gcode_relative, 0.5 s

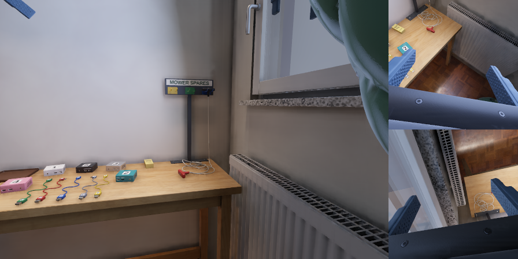R 617 -407 1378, 0 0 -100, 0 100 0, 110. L 583 197 1316, 41 -70 -59, -88 -46 -6, 110. Camera 149 -18 1130, 96 -23 -13, -23 -97 0

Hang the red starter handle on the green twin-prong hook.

T1 G91 G1 X0.7 Y0.1 Z50.9
T2 G91 G1 X0.4 Y-0.5 Z51.2
